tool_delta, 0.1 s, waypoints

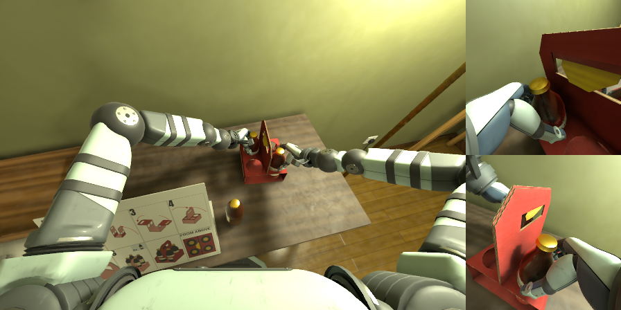R 173 622 376, -52 85 -3, -8 -2 100, 68, tips 13 -1 104, 18 79 105, 3 80 106, -11 80 102. L 74 622 446, 53 84 -7, -12 -1 -99, 68, tips 12 0 105, 17 -82 106, 3 -79 106, -10 -80 102. Base. Head 0 57. Camera 734, 0 84 54, 100 0 0

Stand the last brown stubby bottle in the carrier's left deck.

R505500491500501500501t500499500i500500500m500500500r500500500 L505500492500500501499t500500500i500501500m500500500r500500500 E495496
